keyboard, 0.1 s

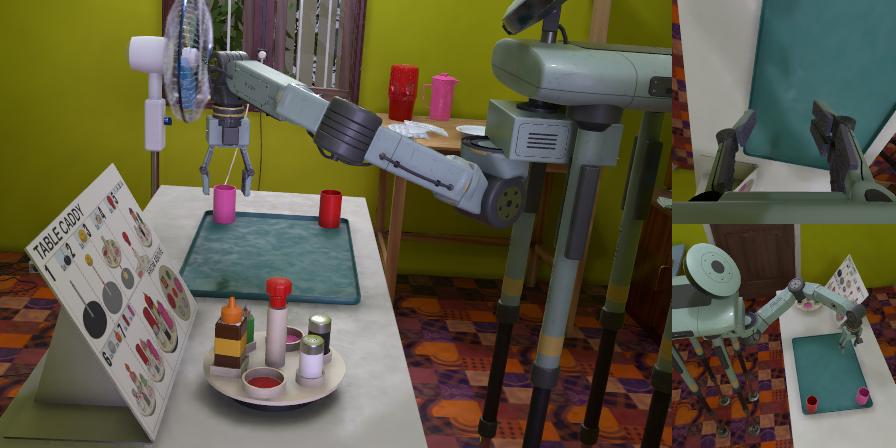R -198 442 1532, 0 100 0, 96 0 27, 70. Base. Camera 1401, 2 31 95, 100 -7 0

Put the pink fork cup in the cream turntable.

> a4 f3 w23
